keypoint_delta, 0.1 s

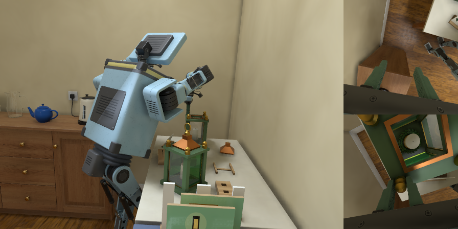R 138 404 1760, 0 100 0, -19 0 -98, 23. L -167 231 1981, 0 100 0, 0 0 -100, 55. Base. Camera 622, 1 24 97, 100 -5 0

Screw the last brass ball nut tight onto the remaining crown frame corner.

R500500500503500513497500488 L500500500 B500500500
